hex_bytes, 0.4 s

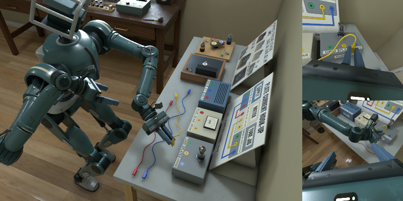R -176 696 759, 71 63 31, 48 -12 -87, 110. L 67 852 649, 62 37 -69, -74 -1 -67, 11. Base. Camera 964, -1 69 72, 100 2 0

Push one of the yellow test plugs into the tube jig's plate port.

80080080080080080000082B7329467E680180CFED800800800
